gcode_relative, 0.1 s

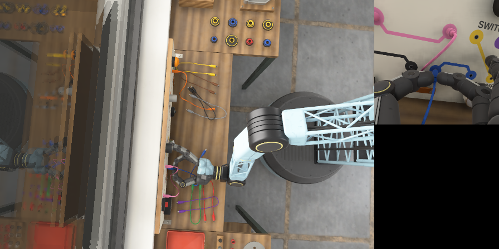R 844 190 93, 100 -8 -2, -8 -99 14, 4, tips 0 -17 159, 30 95 176, 0 10 161, -30 94 176. Base. Camera 793 118 1467, 0 -9 -100, -100 -3 1

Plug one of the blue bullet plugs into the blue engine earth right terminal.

G91 G1 X-0.3 Y-0.2 Z-0.1 A-0.2 B-0.3 C0.0 S0.0
